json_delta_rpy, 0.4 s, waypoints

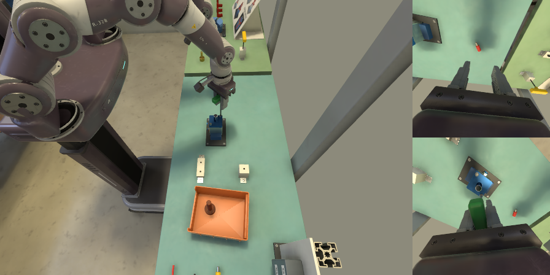R 484 37 1021, 0 0 -100, -70 72 0, 24. L 463 258 1048, 19 3 -98, 1 100 3, 50. Base. Camera 479 -482 1602, -7 53 -85, 100 4 -6

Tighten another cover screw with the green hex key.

{"right": {"position": {"x": -1.0, "y": -1.0, "z": -2.0}, "rotation": {"roll": 0.0, "pitch": -0.3, "yaw": -51.8}, "grip": 0.00}, "left": {"position": {"x": 0.4, "y": -0.1, "z": -0.2}}, "base": {"forward": 0.1, "left": 0.0, "turn_left": 0.0}}
